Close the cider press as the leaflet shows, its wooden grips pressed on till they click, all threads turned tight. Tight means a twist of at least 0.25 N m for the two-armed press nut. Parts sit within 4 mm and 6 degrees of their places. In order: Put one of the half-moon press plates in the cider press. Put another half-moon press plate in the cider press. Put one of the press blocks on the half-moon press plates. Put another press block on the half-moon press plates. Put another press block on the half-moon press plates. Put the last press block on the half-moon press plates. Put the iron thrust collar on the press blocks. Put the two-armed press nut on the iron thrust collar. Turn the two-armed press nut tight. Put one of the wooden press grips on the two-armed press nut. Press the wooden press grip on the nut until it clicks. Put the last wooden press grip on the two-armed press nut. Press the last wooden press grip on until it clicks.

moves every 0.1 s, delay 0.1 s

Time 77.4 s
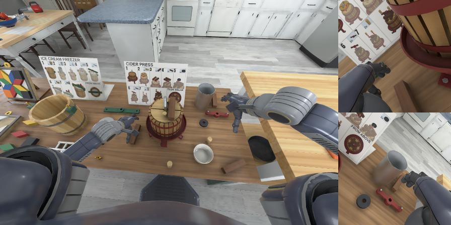C554 R561598319500600500500500600096t515467609i521627609m505627611r487628607l470623586e626558247 L444646324500600500485500401096t514532612i521376613m504375613r488422614l475442601e386599241 E505554

Lt499502498i500498498l498469480
Lm500499499r500491495l502490490
hold
Ll501498498
Lt498500499
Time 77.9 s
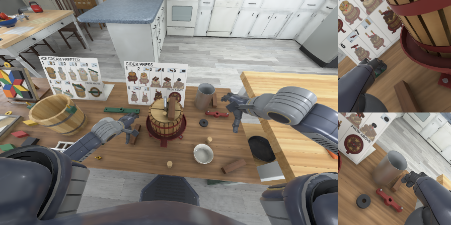C554 R561598319500600500500500600096t515467609i521627609m505627611r487628607l470623586e626558247 L444646325500600501485500401096t515537607i521370607m504370608r487370605l469376584e386599241 E505554

L500505500t500500499e498498502
L500514500e495495505
L500521499499500499500e497496504
L500523499e499499503
L500521499t500493506i500509507m500508507r500509507l502508508e500500503
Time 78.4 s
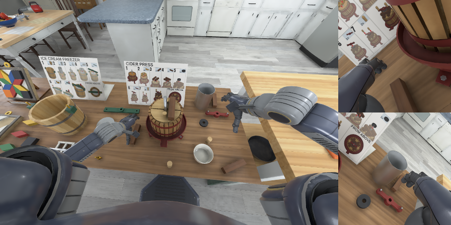C554 R561598319500600500500500600096t515467609i521627609m505627611r487628607l470623586e626558247 L444652325500600500485500401096t515536606i521370607m504370608r487369605l470376585e385597242 E505554

L500517499t500488510i500513510m500512510r500513510l502511511e501501502
L500510499i500512510m500512510r500512510l501512511e502502500
L500504499t500492506i500511508m500511508r500510507l500505504e502502500
Lt500500502i500500499m500506504r500506504e501501500
Lt500502497i500505501m500501499r500505503l500499500
